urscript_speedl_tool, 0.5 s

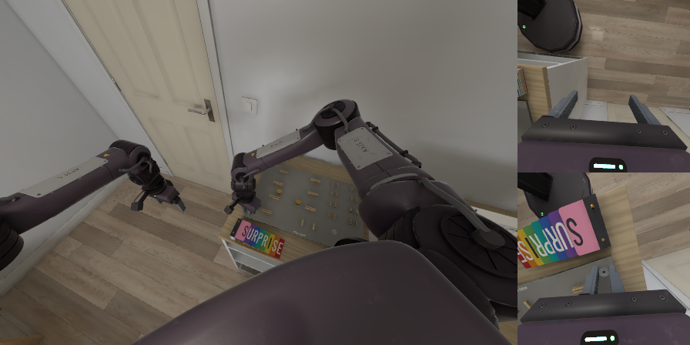R -49 695 334, -1 100 0, -82 0 57, 18. L -349 622 327, 0 100 0, -94 0 34, 96. Base. Head -26 52. Camera 756, 0 79 62, 100 0 0

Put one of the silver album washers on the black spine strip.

speedl(in_tool([0.139, 0.004, -0.036, 0.00, -0.01, -0.44]), a=5) # right
rq_move(218) # right
speedl(in_tool([0.003, 0.002, 0.000, 0.00, 0.00, 0.00]), a=5) # left
rq_move(34) # left
set_base([0.000, 0.000, 0.000])
set_head([0.00, 0.00])
